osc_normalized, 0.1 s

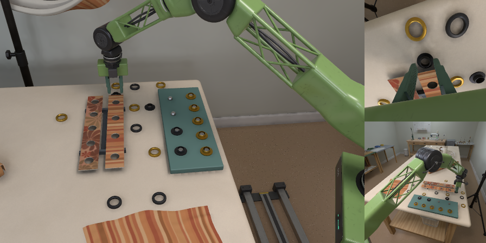R 1049 -157 20, 0 0 -100, -89 -46 0, 38. Base. Camera 436 830 784, 24 -74 -62, -94 -34 4

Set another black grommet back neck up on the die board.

[-0.003, -0.004, -0.029, 0.000, 0.000, 0.000, 0.27, 0.000, 0.000, 0.000]
